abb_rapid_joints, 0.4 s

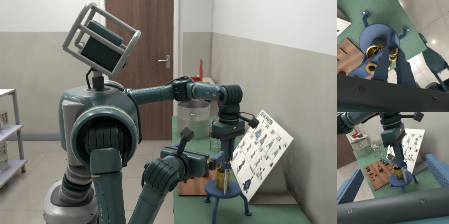R joints 2 22 57 139 -68 93 -21, 301 -279 324, 60 79 -7, 80 -61 -3, 110. L joints 100 -8 -85 68 -82 96 18, 435 -121 233, 0 0 -100, -86 -52 0, 14. Torso joints 362. Base. Camera 87 -1098 655, 15 96 -26, 99 -15 0
T_ROB_R: MoveAbsJ [2.3,22.0,57.1,139.4,-67.5,92.9,-20.9], vmax, fine, tool0;
T_ROB_R: g_MoveTo 110.0;
T_ROB_L: MoveAbsJ [100.0,-8.2,-85.4,68.0,-81.8,96.5,18.0], vmax, fine, tool0;
T_ROB_L: g_MoveTo 13.9;
Set_torso [362.2];
Set_base [0.0,0.0,0.0];

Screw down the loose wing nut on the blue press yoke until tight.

T_ROB_L: MoveAbsJ [100.6,-8.0,-85.0,67.8,-81.4,97.0,18.4], vmax, fine, tool0;
T_ROB_L: g_MoveTo 28.9;
Set_base [-0.1,-0.1,0.0];
